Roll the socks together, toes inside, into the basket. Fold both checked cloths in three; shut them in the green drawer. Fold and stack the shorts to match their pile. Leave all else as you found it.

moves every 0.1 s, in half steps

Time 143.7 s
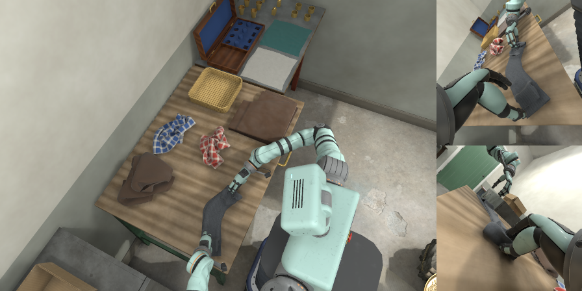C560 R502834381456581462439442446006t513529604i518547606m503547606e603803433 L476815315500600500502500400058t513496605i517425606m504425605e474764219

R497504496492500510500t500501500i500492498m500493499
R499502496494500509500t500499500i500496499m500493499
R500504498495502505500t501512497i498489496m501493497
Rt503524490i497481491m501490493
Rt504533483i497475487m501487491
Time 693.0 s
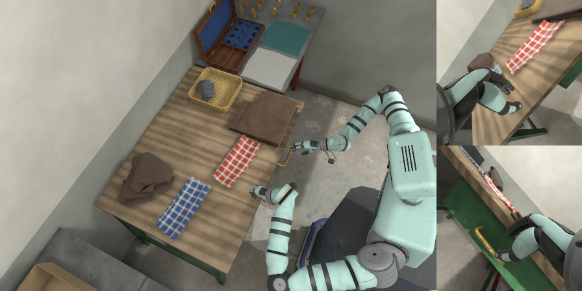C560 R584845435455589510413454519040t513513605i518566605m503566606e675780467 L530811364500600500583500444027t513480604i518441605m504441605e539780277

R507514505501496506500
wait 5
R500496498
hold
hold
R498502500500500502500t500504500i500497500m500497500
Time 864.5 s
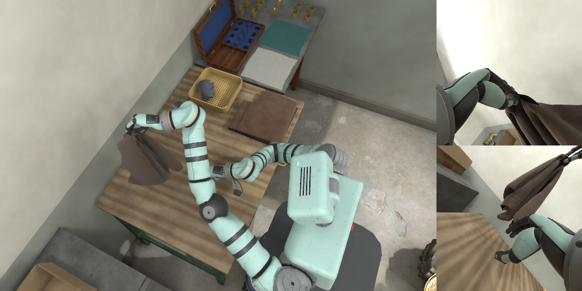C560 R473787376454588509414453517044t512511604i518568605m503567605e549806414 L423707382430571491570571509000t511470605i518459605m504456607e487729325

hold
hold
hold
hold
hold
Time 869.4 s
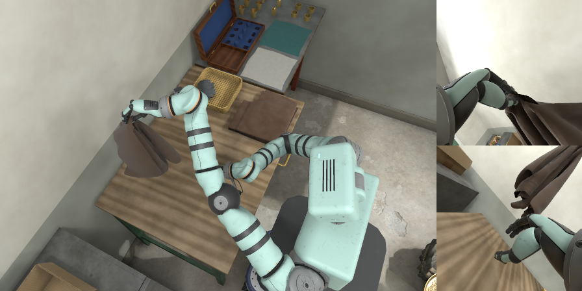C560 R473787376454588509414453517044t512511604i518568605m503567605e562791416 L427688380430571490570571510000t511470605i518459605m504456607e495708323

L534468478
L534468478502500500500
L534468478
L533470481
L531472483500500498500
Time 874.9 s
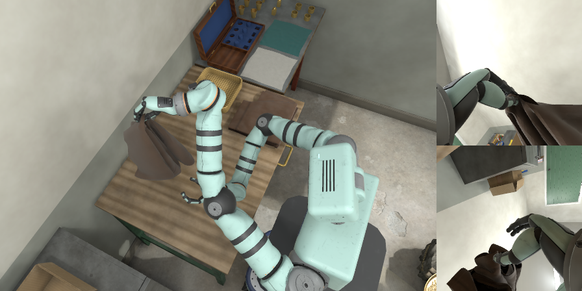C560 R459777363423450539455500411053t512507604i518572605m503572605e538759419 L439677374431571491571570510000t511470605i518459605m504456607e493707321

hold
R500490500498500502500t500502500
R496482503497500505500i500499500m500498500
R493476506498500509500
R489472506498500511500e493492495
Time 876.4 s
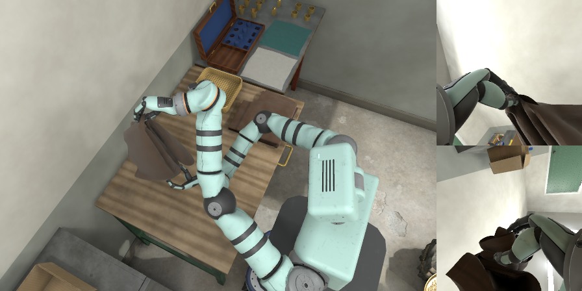C560 R446760372431441542456488411049t512508604i518570605m503570605e535752418 L439677374431571491571570510000t511470605i518459605m504456607e493707321

hold
hold
hold
hold
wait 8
R500496500t500504500i500496500m500497500
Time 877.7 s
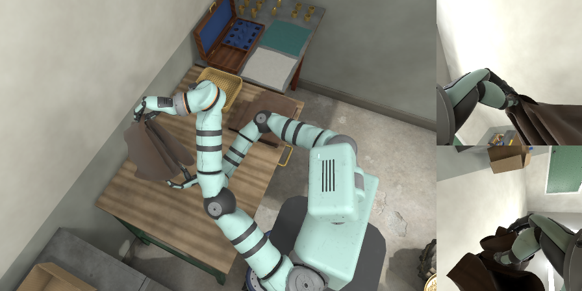C560 R445760372431441542456488411049t512508604i518570605m503570605e535752418 L439677374431571491571570510000t511470605i518459605m504456607e493707321

R500494500t500506500i500495500m500495500
R500494498i500495500m500495500
R500494498t500505500i500495500m500495500
Rt500504500i500495500m500495500e495494495
Rt500504500i500495500m500495500
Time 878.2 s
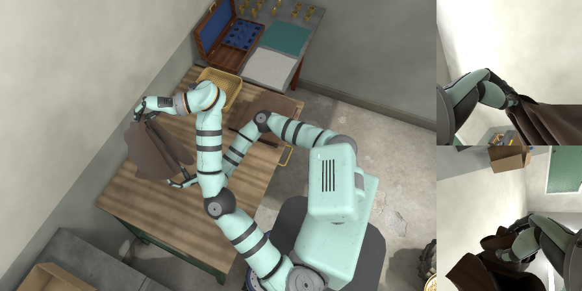C560 R445759372431441542456488411035t513515604i518563605m503563605e534751418 L439677374431571491571570510000t511470605i518459605m504456607e493707321

Rt500503500i500495500m500495500
Rt500504500i500495500m500495500
Ri500495500m500495500
Rt500504500i500495500m500495500
Rt500504500i500495500m500495500
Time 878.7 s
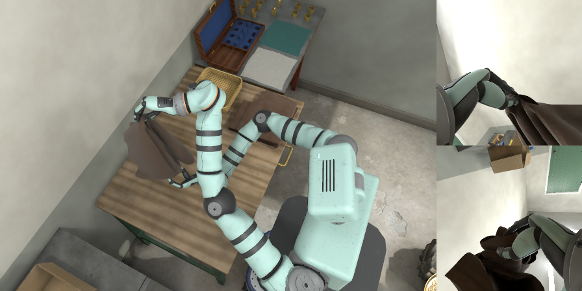C560 R445759372431441542456488411023t513520604i518555605m503556605e534751418 L439677374431571491571570510000t511470605i518459605m504456607e493707321

Rt500504500i500495500m500495500
Rt500504500i500495500m500495500
Rt500504500i500495500m500495500
Rt500504500i500495500m500495500
Rt500505500i500494500m500494500
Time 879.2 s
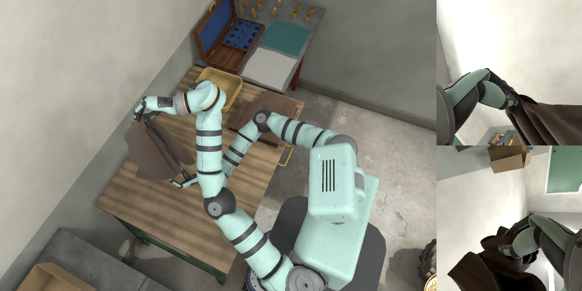C560 R445759372431441542456488411010t513526604i518548606m503548606e534751418 L439677374431571491571570510000t511470605i518459605m504456607e493707321

Rt500505500i500494500m500494500
Rt500505500i500494499m500494500
Rt500505500i500493498m500494499
Rt500506499m500495499
Rt500504499i500498499m500498499
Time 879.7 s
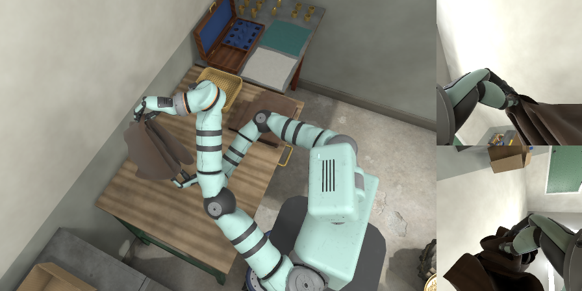C560 R445759372431441542456488411001t513529605i518543606m503542606e534751418 L439677374431571491571570510000t511470605i518459605m504456607e493707321

Rt501516495i499490496m501494497
Rt503528488i497482492m501490494
Rt504535481i496477487m501487492
Rt504536480i496477487m500485491
Rt504536481m499485492
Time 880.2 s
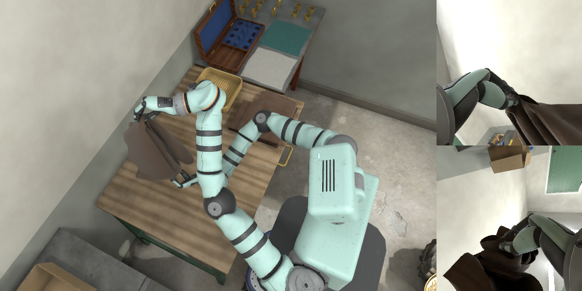C560 R445759372431441542456488411000t513530605i518541605m504542607e534751418 L439677374431571491571570510000t511470605i518459605m504456607e493707321

hold
Rm501485491
hold
Ri497477487
hold
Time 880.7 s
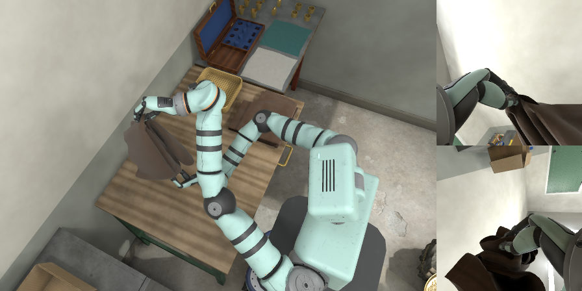C560 R445759372431441542456488411000t513530605i518542605m503541607e534751418 L439677374431571491571570510000t511470605i518459605m504456607e493707321

hold
hold
hold
hold
hold
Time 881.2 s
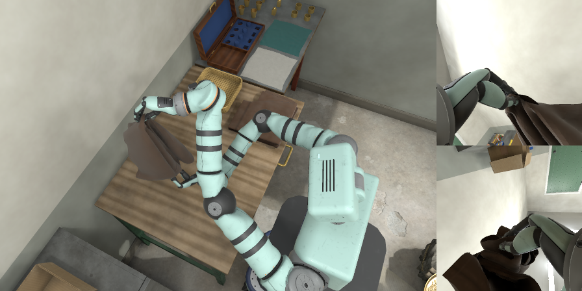C560 R445759372431441542456488411000t513529605i518541605m503541607e534751418 L439677374431571491571570510000t511470605i518459605m504456607e493707321

hold
hold
hold
hold
hold
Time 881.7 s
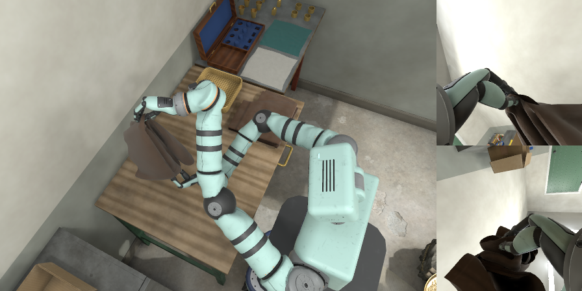C560 R445759372431441542456488411000t513529605i518541605m503541607e534751418 L439677374431571491571570510000t511470605i518459605m504456607e493707321

hold
hold
R506496499496496499500 L501498494500502500500
R513496501489494498500 L496500491500504500500
R517496503483490497500 L489504486500504500500
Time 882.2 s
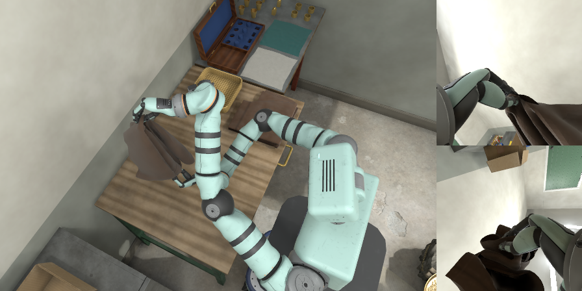C560 R446759373429444543459484410000t513529605i518541605m503541607e535751419 L438677373430571492571570508000t511470605i518459605m504456607e492708320

R519494502479486498500 L487504484500506502500
R521492504477484499500 L484504483500508500500
R524492505477484499500 L484506483500508500500
R524492507475484497500 L484506483500506500500
R524490505475484497500 L486506482500506500500
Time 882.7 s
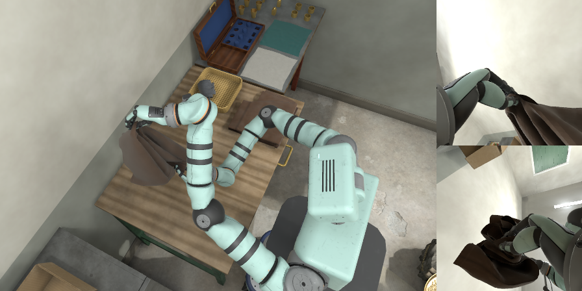C560 R452759375421457543471464411000t513529605i518541605m503541607e540753424 L433680369430571497571570503000t511470605i518459605m504456607e485712315

R524490505475484499500 L486506482500508500500
R522490508475484499500e515502515 L486506482500508500500
R520490506475482499500e515500513 L487508484500506500500
R520488508475482499500e517504515 L487508484500506500500
R520488508475484497500e517504515 L491506486500508500500
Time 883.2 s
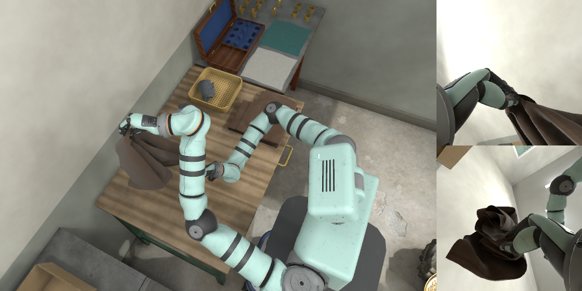C560 R457757377413469539484443419000t512529605i518541605m503541607e545753429 L428683366430571502571570498000t511470605i518459605m504456607e480717309

R518488508475484497500 L491508486500508500500
R516488509475484499500 L491506486500508500500
R517488511475484499500 L493508485500508500500e484512475
R515488511475482497500 L495508487502506500500e487512476
R515486511475484497500 L497508486502506500500e488514480
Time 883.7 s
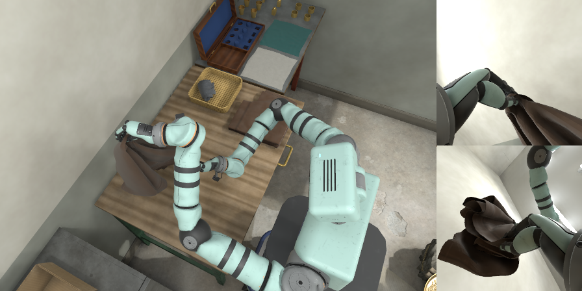C560 R460755380407481530494425434000t512529605i518541605m503542607e551753433 L426686363430571507571570493000t511470605i518459605m504456607e475721303

R513488512472488496500 L498510488502510498500e485514479
R511484512472490496500 L496508489502512498500e488516480
R511482512472490494500 L495506487502512498500e488512480
R513478514472490494500 L499506486504512497500
R513478512472492494500 L499510486504510497500
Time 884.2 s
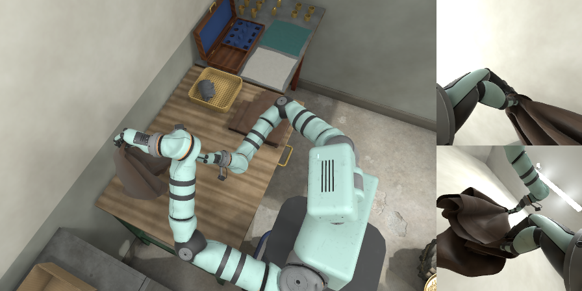C560 R463751384403494524494411456000t512530605i518541605m503541607e556755437 L424690360433572516571569487000t511470605i518459605m504456607e472725297

R511474512472492494500 L499508488502512498500
R511474514472492494500 L499510486501512496500
R511472514472492494500e517488511 L499510488503512495500
R513470514472492494500 L499510488504512497500
R513468514472492494500 L499510488504512497500
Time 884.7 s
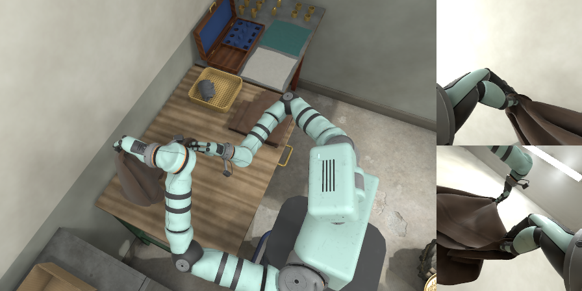C560 R466745388402507516490402481000t512530605i518541605m503541607e561753440 L423694358437574525571567480000t511470605i518459605m504456607e469730291

R511468514472492492500 L499510488504512497500
R509466514472492492500 L500510490503512495500
R511466512472490494500 L500512490501512496500
R511464514472492494500e517476513 L500512490502512498500
R509462514472492494500e514476509 L500510490504512497500
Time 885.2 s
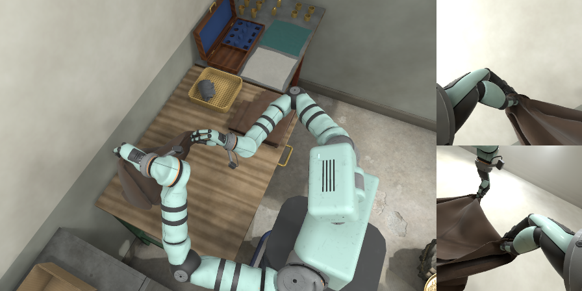C560 R468736393402518503482402507000t512530605i518541605m503541607e566749443 L423698356443575534571566474000t511470605i518459605m504456607e467735285

R509464512474492493500 L502510491504512497500
R510462510472492492500 L502512491502512498500
R509462512472492492500 L503512493503512495500
R509462512472492494500 L503510493504512497500
R508462511472492492500 L503510493504512497500
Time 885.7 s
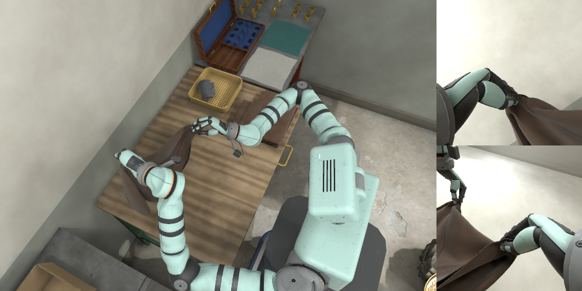C560 R470728395403524491474408529000t511529605i518540605m503541607e571744445 L423702355449575542569564468000t511470605i518459605m504457607e467739280

R506462511475494489500e512464508 L503512495503514495500
R506460511476496485500 L503512495505516493500
R506458509476496483500 L503512493505516493500
R506454509476496483500 L505510493505516493500
R504454511477498480500 L507510494505518493500
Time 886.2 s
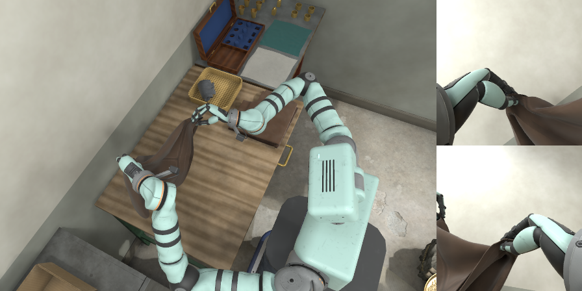C560 R471717399409536478458424550000t511529605i518540605m503541607e574733446 L424707354462576552568561459000t511470605i518459605m504457607e466744276

R504452511477498480500 L507512494505518493500
R504450511475498481500 L507512494507516492500
R504450511475498481500e511446494 L507514494506516491500e501514496
R502446510477496480500 L509514494504518491500e501516487
R502446508477496480500t506536481 L511514496505518493500
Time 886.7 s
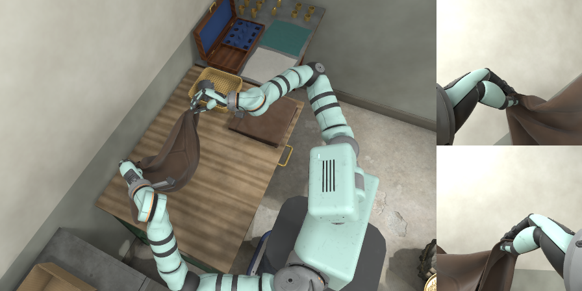C560 R471704402418546466444447563000t511529605i518540605m503541607e577718445 L426711354477576561565558451000t511470605i518459605m504457606e467748272

R502446508475498481500 L509514494505516493500
R499444506476498483500 L509516494505516493500
R497442505480496484500 L512516498506518491500
R496440503485496485500 L512518499506518489500
R498436500489496488500 L517518505503516487500
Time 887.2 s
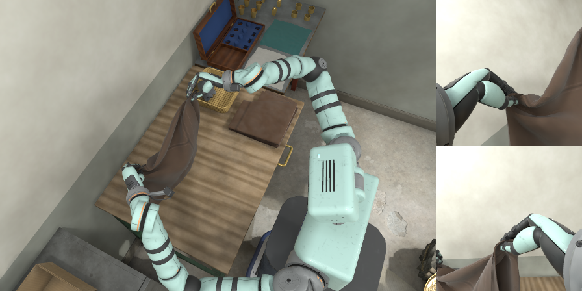C560 R470689403427551454435469569000t511529605i518540605m503541607e575708442 L429717354494574567562555444000t511470605i518459605m504457606e467754270

R496434499492494491500 L523520512503516485500
R494436499494494493500 L528518515505516487500
R494440499495496495500 L528518517505516487500
R496450499495498497500 L521514514502512489500
R498462498497498496500 L517508511501508494500
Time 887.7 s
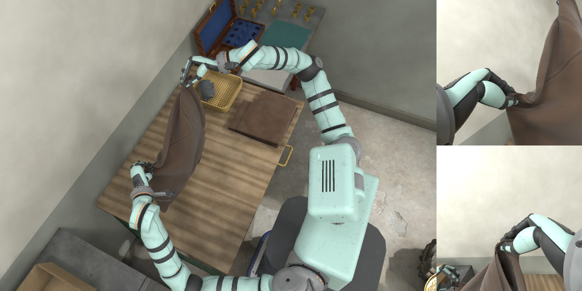C560 R468674403433553448430477567000t511529605i518540605m503541607e569701436 L435722359512571569560550438000t511470605i518459605m504457606e469758271

R502478498 L511504506501504496500
hold
R504496499 L504496497
hold
hold
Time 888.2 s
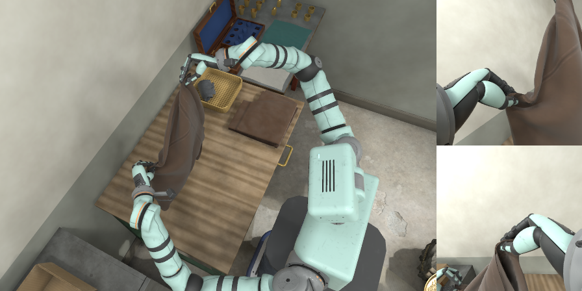C560 R468673403433553448429477567000t511529605i518540605m503541607e568700435 L436723359514571569560550437000t511470605i518459605m504457606e469758271

Lt505466482i497521488m500512492
Lt503481492i499506497m500500497
Lt501507499i500482502m499486500
Lt501523500i500475501m499477500
Lt501527500i500472499m499474499
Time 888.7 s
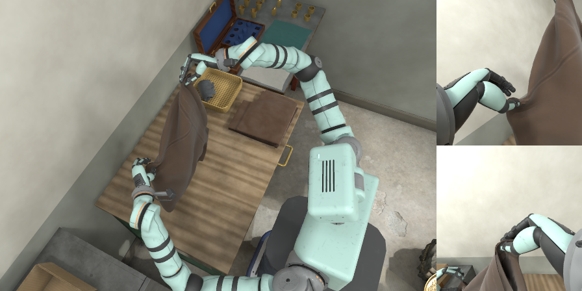C560 R468673403433553448429477567000t511529605i518540605m503541607e568700435 L436723359514571569560550437029t513481605i518440607m504440606e469758271

L504498499t500520500i500482498m500483499
Lt500508499i500492498
Lt500501500i500498500m500498500
hold
hold
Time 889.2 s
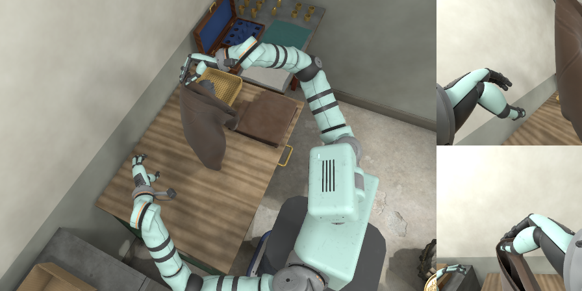C560 R468673403433553448429477567000t511529605i518540605m503541607e568700435 L436723359514571569560550437053t513493605i518427606m504428605e469758272

hold
hold
L502496498
hold
hold
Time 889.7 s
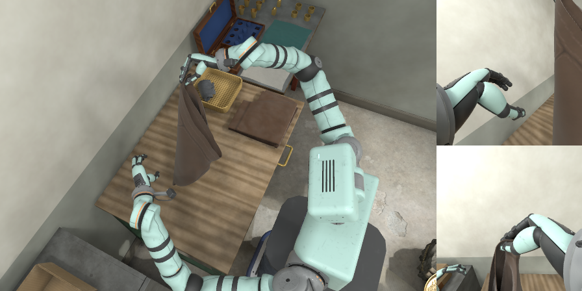C560 R468673403433553448429477567000t511529605i518540605m503541607e568700435 L436723359514571569560550437053t513493605i518428606m504428605e469758272

L503494495
L502490491
L499486488
L499484486
L501482484
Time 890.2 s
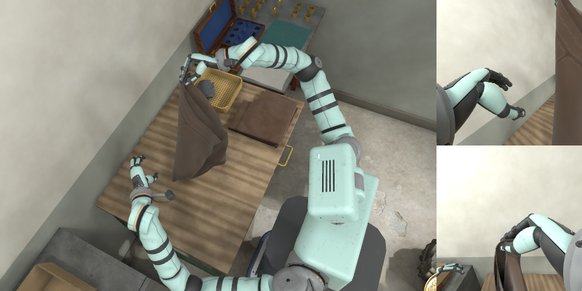C560 R468673403433553448429477567000t511529605i518540605m503541607e568700435 L435721357514571569560550437053t513493605i518428606m504428605e468757270

L501484485
L502490491
L501494496500502500500
hold
hold
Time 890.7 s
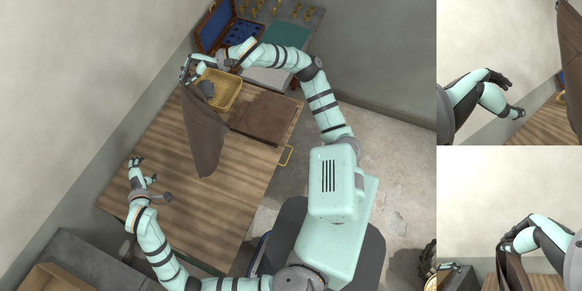C560 R468673403433553448429477567000t511529605i518540605m503541607e568700435 L435719355514571569560550437053t513493605i518428606m504428605e468755269

L504498499
hold
L504498501
hold
hold
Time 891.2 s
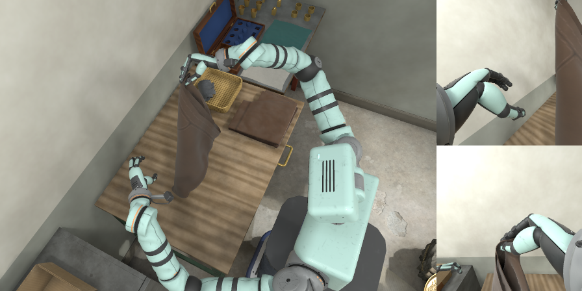C560 R468673403433553448429477567000t511529605i518540605m503541607e568700435 L435719356514571569560550437053t513493605i518428606m504428605e468756270

hold
L510504488498502502500
L516510478495506505500
L520518469493512508500
L525526462491516508500
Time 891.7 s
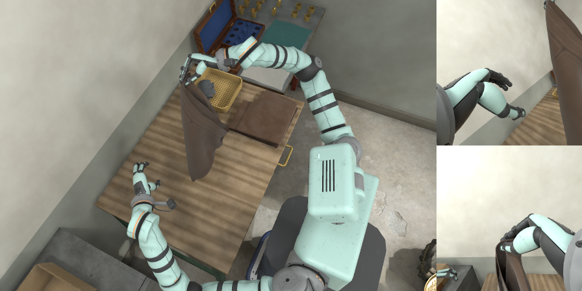C560 R468673403433553448429477567000t511529605i518540605m503541607e568700435 L439723351515574565553549431053t513493605i518428606m504428605e469758266

L529532461489516508500
L529536465488518511500
L533540473490518510500e510524481
L535542480489514508500e514530487
L536546486491514508500
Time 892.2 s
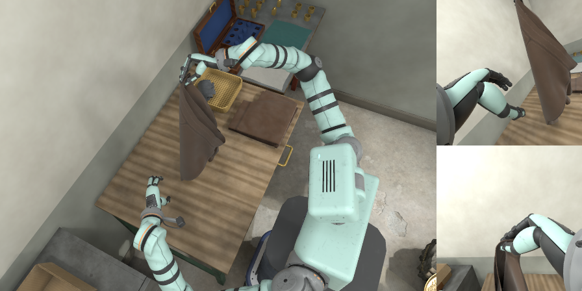C560 R467673403433553448429477567000t511529605i518540605m503541607e568700436 L447735343517581556538547420053t513493605i518428606m504428605e471764258

L534548487493514508500
L534548489493512508500
L533550493491512508500
L530550498493512508500
L529546500493510506500
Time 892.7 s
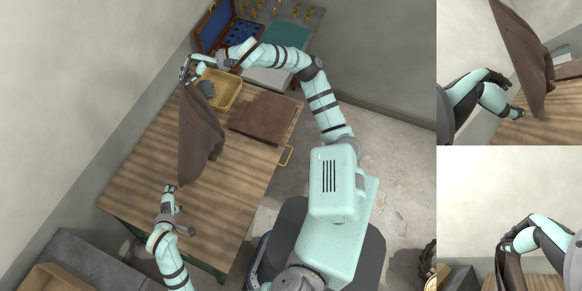C560 R468673403433553448429477567000t511529605i518540605m503541607e568700436 L455750341516586549526544414053t513493605i518428606m504428605e476773254

L523538501495508505500
L517528503497508505500e510522508
L511512502
hold
hold
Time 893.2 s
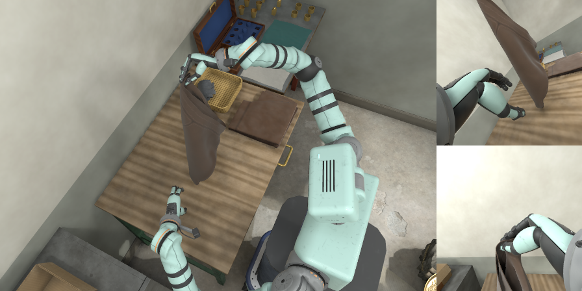C560 R468673403433553448429477567000t511529605i518540605m503541607e568700435 L458755342516587546521542412053t513493605i518428606m504428605e478777254

hold
hold
hold
hold
hold
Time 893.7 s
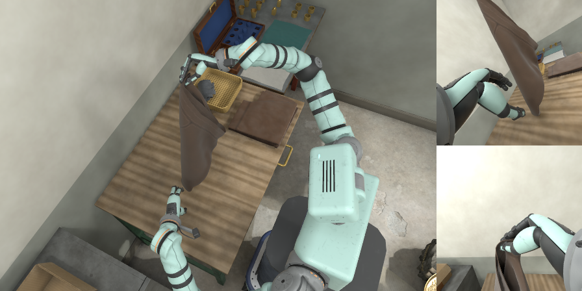C560 R468673403433553448429477567000t511529605i518540605m503541607e568700435 L458755342516587546521542412053t513493605i518428606m504428605e478777254

hold
hold
hold
hold
hold
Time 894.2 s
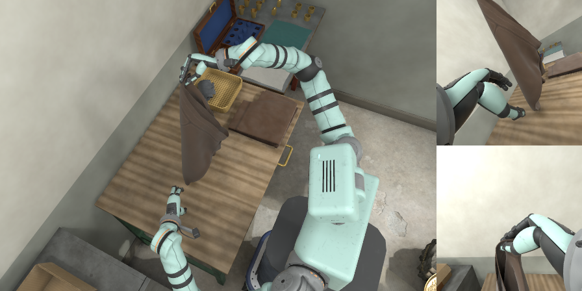C560 R468673403433553448429477567000t511529605i518540605m503541607e568700435 L458755342516587546521542412053t513493605i518428606m504428605e478777254

hold
hold
hold
hold
hold
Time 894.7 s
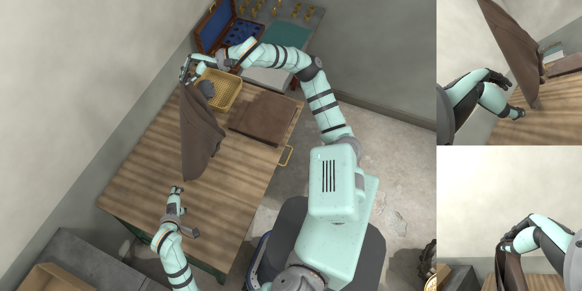C560 R468673403433553448429477567000t511529605i518540605m503541607e568700435 L458755342516587546521542412053t513493605i518428606m504428605e478777254

hold
hold
hold
hold
hold
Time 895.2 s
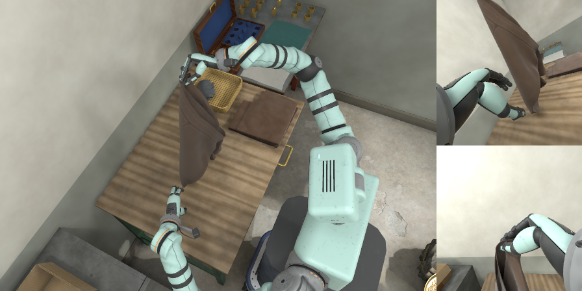C560 R468673403433553448429477567000t511529605i518540605m503541607e568700435 L458755342516587546521542412053t513493605i518428606m504428605e478777254

hold
hold
hold
hold
hold
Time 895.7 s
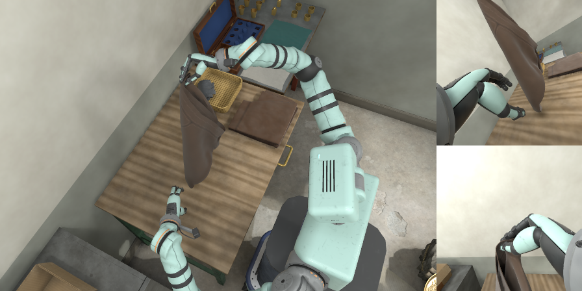C560 R468673403433553448429477567000t511529605i518540605m503541607e568700435 L458755342516587546521542412053t513493605i518428606m504428605e478777254

hold
hold
hold
hold
hold
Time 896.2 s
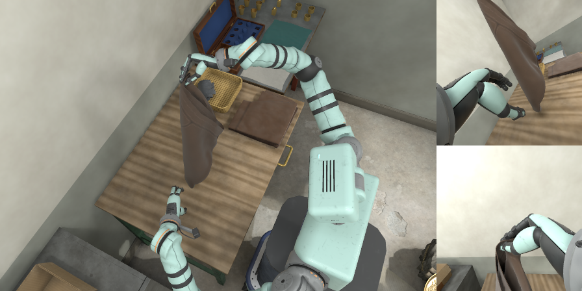C560 R468673403433553448429477567000t511529605i518540605m503541607e568700435 L458755342516587546521542412053t513493605i518428606m504428605e478777254

hold
hold
hold
hold
hold
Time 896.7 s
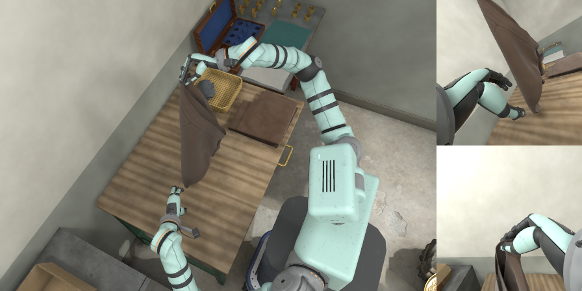C560 R468673403433553448429477567000t511529605i518540605m503541607e568700435 L458755342516587546521542412053t513493605i518428606m504428605e478777254

hold
hold
hold
hold
hold
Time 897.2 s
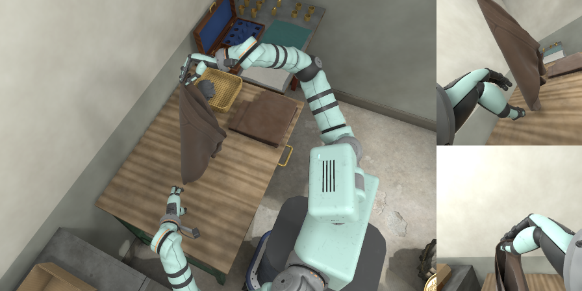C560 R468673403433553448429477567000t511529605i518540605m503541607e568700435 L458755342516587546521542412053t513493605i518428606m504428605e478777254

hold
hold
hold
hold
hold
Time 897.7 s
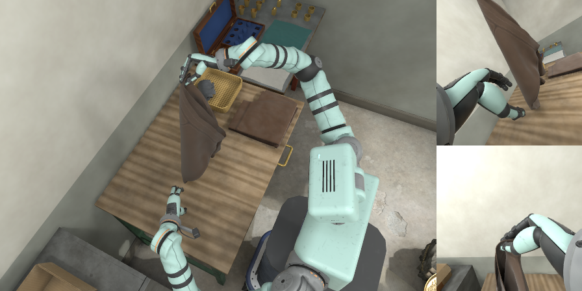C560 R468673403433553448429477567000t511529605i518540605m503541607e568700435 L458755342516587546521542412053t513493605i518428606m504428605e478777254

hold
hold
hold
hold
hold
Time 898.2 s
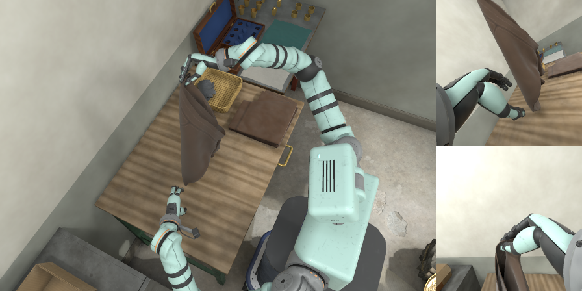C560 R468673403433553448429477567000t511529605i518540605m503541607e568700435 L458755342516587546521542412053t513493605i518428606m504428605e478777254

hold
hold
hold
hold
hold
